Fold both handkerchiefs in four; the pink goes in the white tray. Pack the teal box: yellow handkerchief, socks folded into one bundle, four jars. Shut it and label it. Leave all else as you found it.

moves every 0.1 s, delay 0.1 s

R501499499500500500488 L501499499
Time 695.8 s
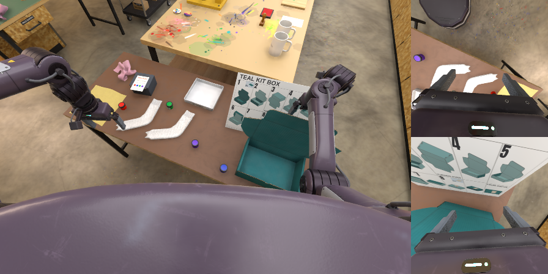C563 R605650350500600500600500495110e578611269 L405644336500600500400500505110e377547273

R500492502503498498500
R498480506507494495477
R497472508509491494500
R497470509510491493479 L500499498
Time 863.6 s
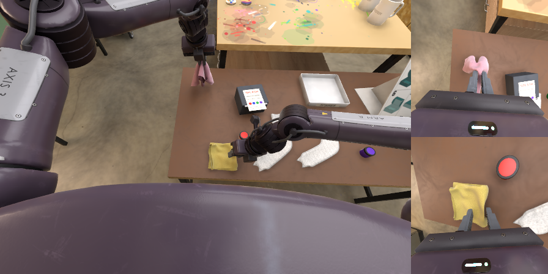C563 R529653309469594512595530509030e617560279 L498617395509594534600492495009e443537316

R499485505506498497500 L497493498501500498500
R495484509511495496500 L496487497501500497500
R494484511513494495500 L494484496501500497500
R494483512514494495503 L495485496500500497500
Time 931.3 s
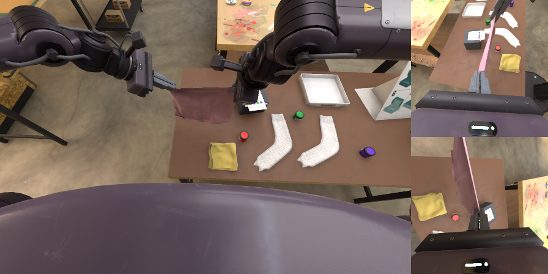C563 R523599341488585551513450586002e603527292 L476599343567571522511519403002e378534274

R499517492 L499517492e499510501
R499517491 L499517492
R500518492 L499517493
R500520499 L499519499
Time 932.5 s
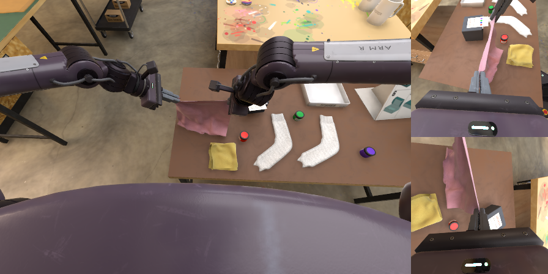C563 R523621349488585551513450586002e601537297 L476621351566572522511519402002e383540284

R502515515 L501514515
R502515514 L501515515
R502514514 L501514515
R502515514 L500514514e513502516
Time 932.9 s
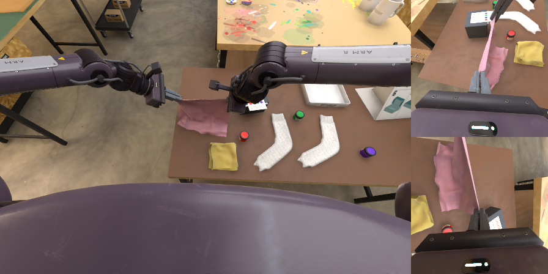C563 R524628356488585551513451586002e599541298 L477628358566572522512519402002e387542290

R502515515 L500514515
R502515515 L500515515
R502515515 L501515515
R502514515 L501513516
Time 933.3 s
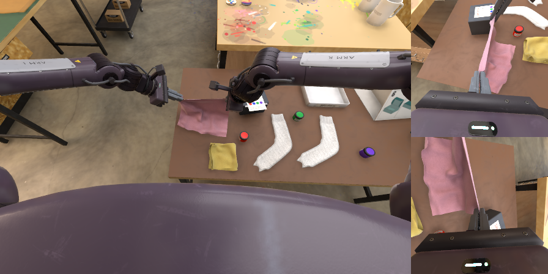C563 R524635362488585551513451586002e596545300 L477635365566572522511519402002e392545295

R502514515 L501513516
R503514515 L500513515
R502514516 L500513516
R502514516 L501513515
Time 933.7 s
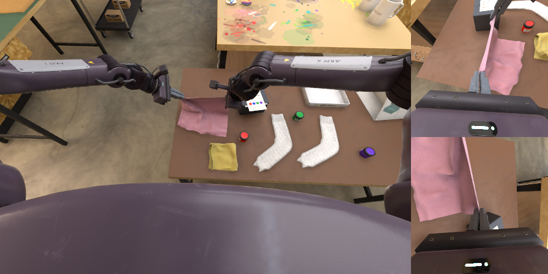C563 R524641369488585551513451586002e593549302 L477641372566572522511519402002e398549300

R503514516 L501514516
R502514515 L501513516
R502514515 L500513515
R502513516 L500513515
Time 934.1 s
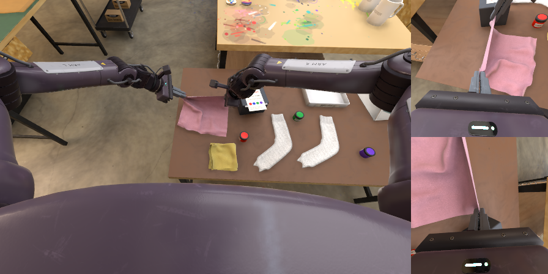C563 R525648376488585551513451586002e589553303 L478648379566572522511519402002e404554304

R503513515e487508505 L501512514
R502508509e490504504 L501507508
L500501502
hold
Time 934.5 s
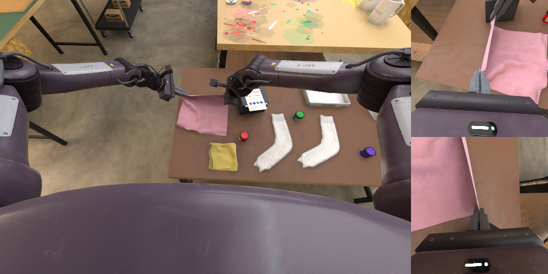C563 R525651380488585551513451586002e586554304 L478651383566572522511519402002e408557306

hold
hold
R501494497 L499495497501499500500
R501489493 L499490494
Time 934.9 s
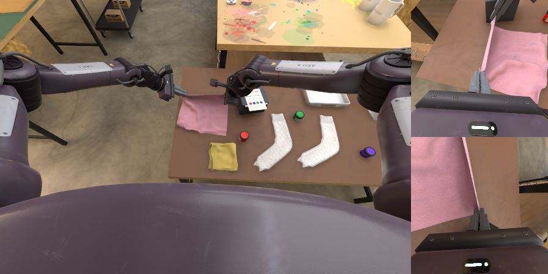C563 R525650380488585551513451586002e587554304 L478650383566571523512520403002e407556306

R500486490 L499487491501499500500
R500487488 L499488489502498501500
R500489487 L499490488
R500490486 L498491488501499500500
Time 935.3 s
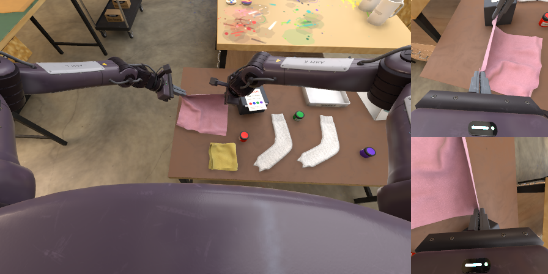C563 R524645376488585551513450586002e590551303 L478646379566571526514522403002e402553303

R500491485 L498492487501499500500
R499493483 L498493485501499500500
R499495482 L498495484501499500500
R499496481e503497498 L498497484502499501500
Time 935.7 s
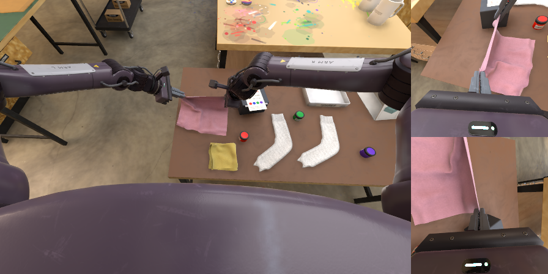C563 R524642369488585551513450586002e593550302 L477643373566570528516523404002e397551299

R499498481e503497499 L498499483502499501500
R499500481e503499499 L498500483501498500500
R499502480 L498501483501498500500
R499503479 L498503482
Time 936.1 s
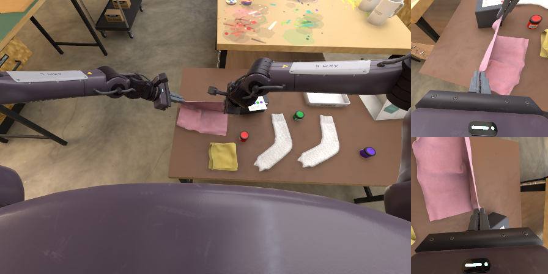C563 R523642361488585551513450586002e595549301 L476643367565570531518525405002e392550295

R499506479 L498505482501499500500
R499507480 L498507483502499500500e493508492
R499509480 L498508483502499501500e493510491
R499510481 L498509484e494507492
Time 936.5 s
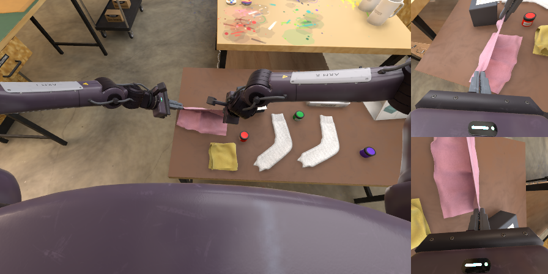C563 R522645352488585551513450586002e596551300 L475646360564569533519527406002e388553291

R499511482 L498510484501498500500e497504496
R499513483 L499512485502498500500e498505497
R499514484 L499512487e499506498
R499513486 L498512488501499500500e499508497
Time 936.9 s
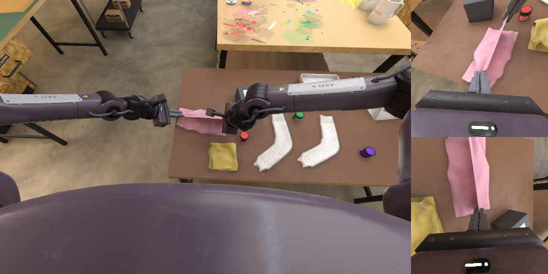C563 R521651346488585551513450586002e596554300 L475651354564568535521529407002e387555289

R500508491 L499508492501499500500e500505499
L500502497e501501501
Le502501502
hold
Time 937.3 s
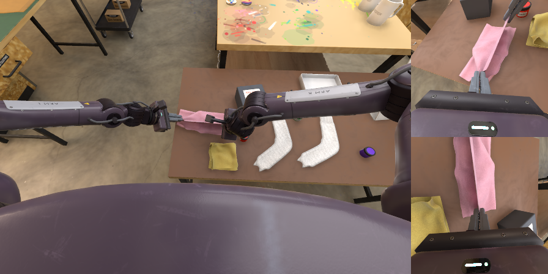C563 R521653344488585551513450586002e596556300 L474654352564568536522529407002e387556288

hold
R500503497 L499502498501505501500
R500506495 L499505496502509502500
R500507494 L499506495503511502500
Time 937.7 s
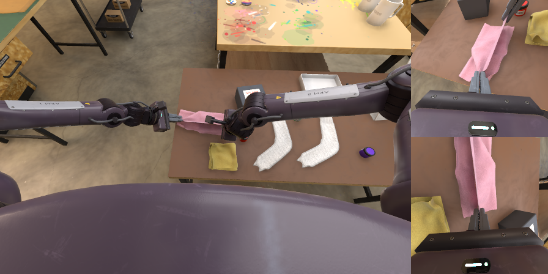C563 R520655343488585551513451586002e596557300 L474655351566568533515531406002e387557289

R500506495 L499506496503511502500
R500507495 L499505496503511503500
R500507494 L498506495503511503500
R499507494 L498506495503511502500
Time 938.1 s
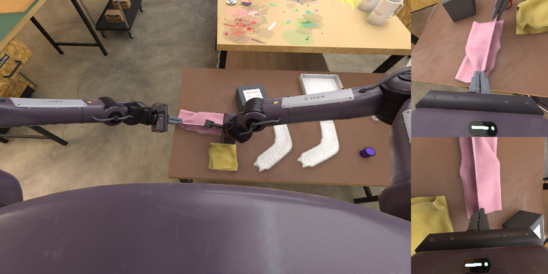C563 R520658341488585551513450586002e595559300 L474658349568569525498535406002e389557291

R499506494500500500512 L499505496502510502512
R500504496 L499503498501506502500
hold
hold
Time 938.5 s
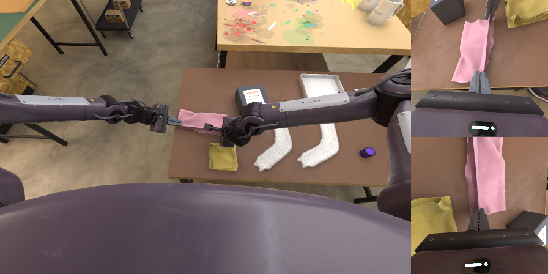C563 R520660339488585551513451586002e595560300 L473660349569570520489537408014e390557293

hold
hold
hold
hold
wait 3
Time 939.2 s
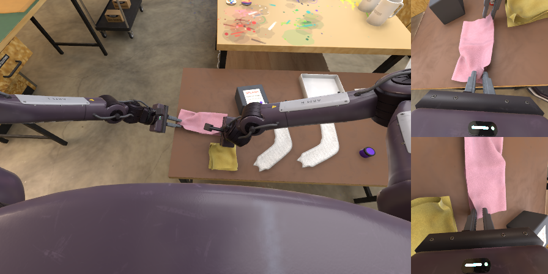C563 R520660340488585551513451586014e595560300 L473660349569570520489537408014e390556293

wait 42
R501499499
R502499499 L501499499
L502499499
hold
hold
hold
